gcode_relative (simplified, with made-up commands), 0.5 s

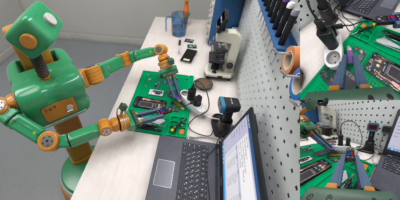R 340 344 840, 18 98 -10, 98 -19 0, 24. L 267 495 809, 72 -9 -69, -13 -99 0, 16. Camera 833 9 1514, -61 36 -70, 54 84 -3

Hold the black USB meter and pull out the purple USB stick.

T1 G91 G1 X0.4 Y0.6 Z-0.7 A0.0 B0.0 C0.0 S0.0
T2 G91 G1 X1.8 Y18.7 Z1.8 A0.0 B0.1 C-1.6 S0.4
